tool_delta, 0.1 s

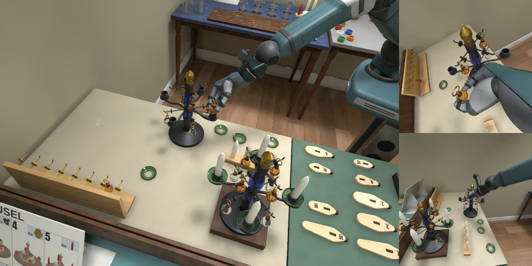R 90 545 618, -38 54 -75, -55 52 65, 12, tips 15 28 124, 15 66 125, 6 45 63. Base. Camera 785, 6 73 68, 100 -8 0

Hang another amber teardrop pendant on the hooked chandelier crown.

R480533460495502501488t500507498i501492499m500500500 B500500500
